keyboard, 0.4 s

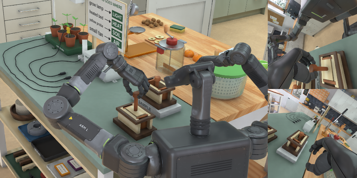R 324 755 1548, -29 95 10, -63 -27 73, 33, tips 15 23 124, 23 71 126, 6 71 125, -10 40 66, -21 39 60. L 43 779 1416, 14 93 33, -92 0 38, 22, tips 14 -31 125, 22 -66 124, 3 -68 124, -12 -76 122, -27 -78 109. Base. Camera 947, 2 47 88, 100 -5 0

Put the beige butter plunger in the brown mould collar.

L> f2 w1 x15
